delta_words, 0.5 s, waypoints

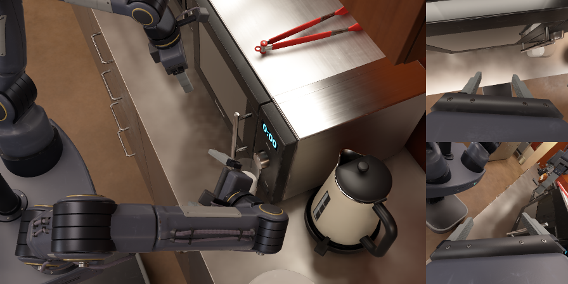R -11 929 507, -49 51 71, 36 -62 69, 110. L -58 880 755, 27 96 1, 19 -4 -98, 69. Camera 2054, 1 84 54, 100 -1 0

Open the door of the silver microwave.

R right 18 down 31 away 1 tipaway 13 cw 24 tipleft 19 L right 36 down 6 near 43 tipaway 2 cw 8 tipright 11 close 15
